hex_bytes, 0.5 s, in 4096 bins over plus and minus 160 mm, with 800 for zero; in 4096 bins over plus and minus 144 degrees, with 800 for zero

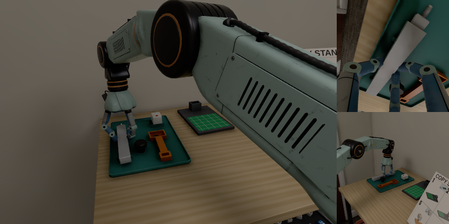R -152 322 577, 3 99 -11, 97 0 24, 25, tips 0 -27 146, 11 13 142, -10 13 142. Base. Camera 355, -2 39 92, 100 4 0

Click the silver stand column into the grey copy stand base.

7BF7FD5E5800800800EE58008008008167E77FF8017F17F5800800800
